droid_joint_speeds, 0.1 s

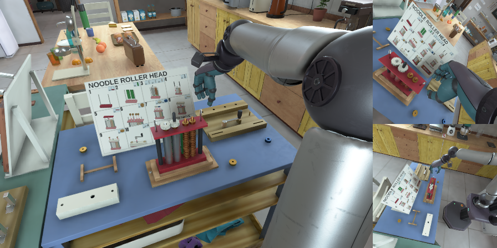R joints 43 20 29 82 10 49 -34, 589 -128 281, -2 1 -100, 98 19 -2, 35, tips 15 22 124, 21 72 125, 4 72 126, -12 72 122, -27 74 109. Torso joints 606. Base. Camera 42 121 645, 75 -25 -61, -34 -94 -3

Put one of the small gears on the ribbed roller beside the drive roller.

[0.43, 0.36, 0.16, -0.07, 0.02, -0.10, -0.55, 0.64, 0.000, 0.000, 0.000, 0.000, 0.000, 0.000, 0.000, 0.000, 0.000, 0.000, 0.000, 0.000, 0.000, 0.000, 0.000, -0.001, 0.000, 0.000, 0.00]
